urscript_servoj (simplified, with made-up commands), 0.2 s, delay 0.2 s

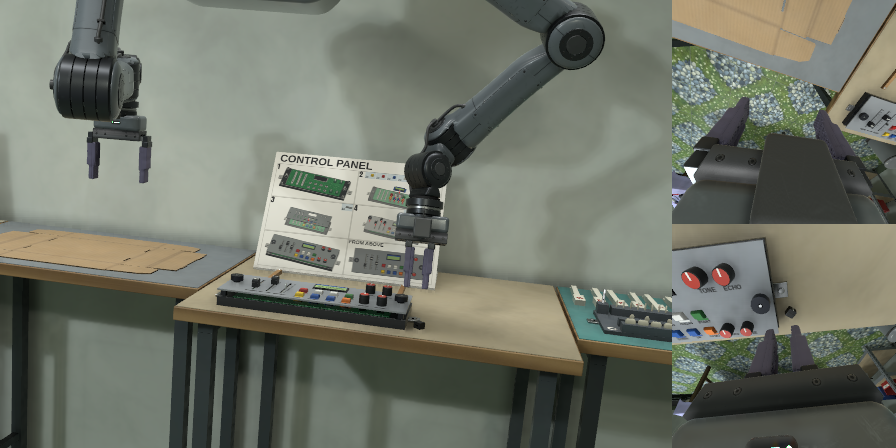R joints 23 65 -89 111 -48 -34 -56, 105 -317 84, -25 2 -97, -4 -100 -1, 22. L joints -30 -5 10 130 5 -100 -16, 253 300 215, 0 0 -100, 0 -100 0, 94. Torso joints 657. Base. Camera -1247 -235 401, 99 5 -16, 7 -99 8
right: servoj([0.3988, 1.1419, -1.5572, 1.9431, -0.8327, -0.5871, -0.9781])
right: rq_move(196)
left: servoj([-0.5155, -0.0820, 0.1764, 2.2722, 0.0875, -1.7518, -0.2797])
left: rq_move(0)
set_torso([0.657])
set_base([0.000, 0.000, 0.0000])

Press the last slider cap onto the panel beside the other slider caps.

right: servoj([0.3851, 1.0771, -1.4455, 1.5510, -1.0000, 0.0429, -0.7095])
left: servoj([-0.5151, -0.0831, 0.1779, 2.2725, 0.0878, -1.7523, -0.2819])
set_base([0.000, 0.000, -0.0003])
